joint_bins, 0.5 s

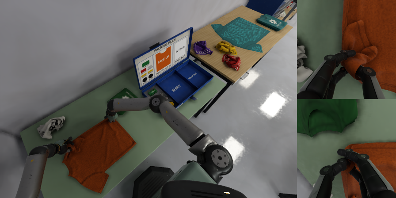R joints 89 6 -116 57 -51 5 -35, 712 -32 45, 27 13 -95, -96 0 -27, 0, tips 0 2 142, 23 -12 140, 0 18 150, -23 -6 142. L joints 89 38 -114 63 -47 13 120, 715 307 50, 28 -21 -94, -96 -1 -29, 0, tips 0 0 141, 23 12 140, 0 -12 151, -23 12 140. Torso joints 744. Base. Camera 202 31 1053, 39 -35 -85, -64 -77 3

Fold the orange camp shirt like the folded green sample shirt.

123 120 124 112 129 132 123 0 128 128 128 128 128 128 128 128 128 128 128 128 122 121 127 114 131 131 126 0 128 128 128 128 128 128 128 128 128 128 128 128 130 128 128 128
